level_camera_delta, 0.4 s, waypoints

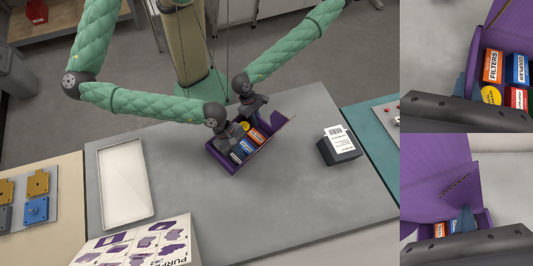R 93 802 263, 48 76 -43, -75 10 -65, 0. L 189 923 460, 38 82 -43, -75 0 -66, 9. Base. Camera 1802, -7 91 41, 100 8 0

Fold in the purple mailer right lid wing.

R499495505500500503500 L500506499499501499496 B500500500
